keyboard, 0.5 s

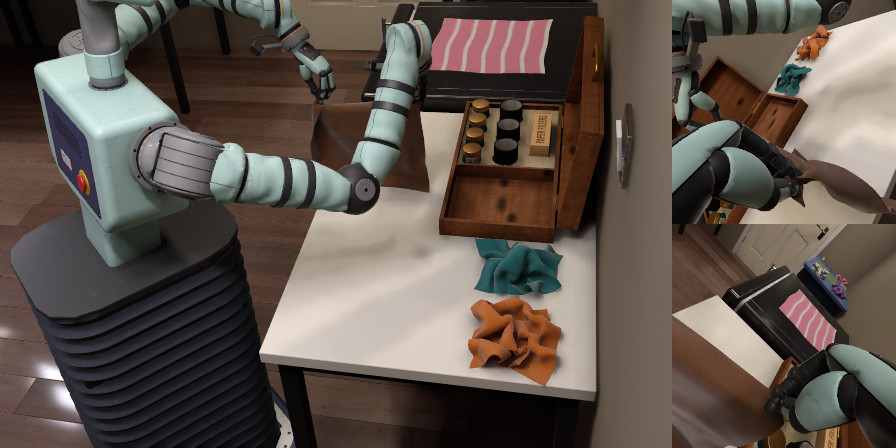R 78 877 1478, 0 100 0, 28 0 96, 0, tips 12 47 99, 18 36 101, 3 47 106. L -123 877 1525, 0 100 0, -83 0 55, 0, tips 11 -38 103, 18 -46 106, 4 -43 105. Base. Camera 1087, -6 62 78, 100 10 0

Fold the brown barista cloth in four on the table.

R> d8 f34 w34 L> d9 f34 w35
